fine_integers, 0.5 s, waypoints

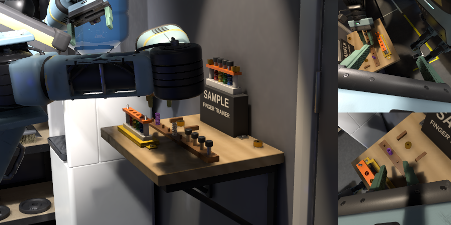R 463 -25 91, 26 56 -79, 91 -42 0, 38. L 341 198 259, -16 -77 -61, -80 47 -38, 110. Camera -46 -1386 443, 35 90 -25, 93 -37 -2
46269,-2502,9056,-22591,-14450,-7796,3805,34140,19759,25935,10176,-22089,9576,11000

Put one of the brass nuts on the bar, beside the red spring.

52875,1946,8366,-26876,-7965,-9441,3805,34125,19747,25952,10174,-22090,9583,11000
